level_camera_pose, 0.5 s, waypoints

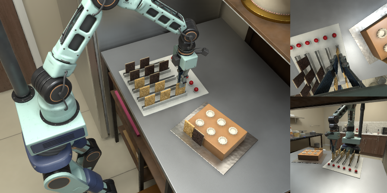R 163 1039 953, 0 100 0, 41 0 -91, 7. Base. Camera 1140, 0 77 64, 100 -1 0
R541760488500600500541500409007 B500500500

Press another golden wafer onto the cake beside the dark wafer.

R541742457498600495492495400008
